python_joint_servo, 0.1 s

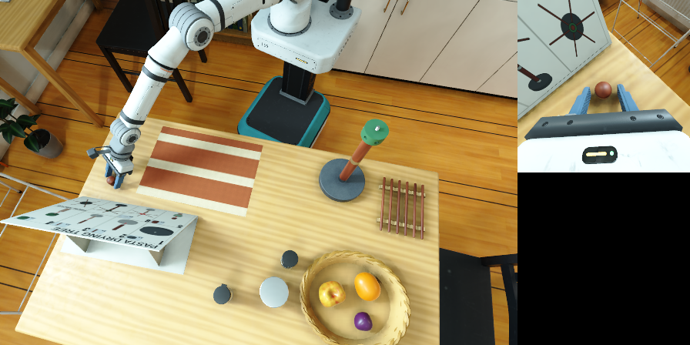R joints 18 78 50 0 13 0, 876 -264 768, 61 -20 -77, -31 -95 0, 50. Torso joints 518. Base. Camera 924 382 1719, -32 -20 -93, -50 87 -2
arm.servo_j([0.313, 1.359, 0.870, -0.001, 0.219, 0.002])
arm.gripper.move(0.050)
torso.move(0.518)
base.move(0.000, 0.000, 0.000)

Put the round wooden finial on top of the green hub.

arm.servo_j([0.313, 1.358, 0.870, -0.001, 0.220, 0.002])
arm.gripper.move(0.010)
